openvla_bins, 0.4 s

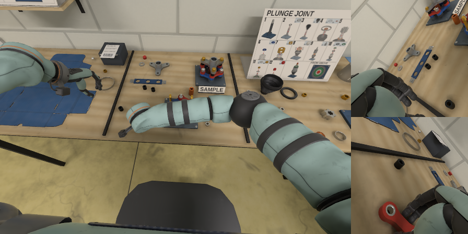R -143 20 605, 1 52 86, -36 -80 48, 26, tips 13 20 105, 18 59 106, 3 59 105. L -290 -94 502, 1 52 85, -40 78 -48, 23, tips 13 -21 105, 18 -57 105, 4 -57 105. Base. Camera 542, -1 -52 -86

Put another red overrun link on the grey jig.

128 128 128 128 128 128 24 128 133 128 128 122 127 128 123 128 128 128 128 128 128 128 73 128 128 128 128 128 128 128 128 128 128 128 128
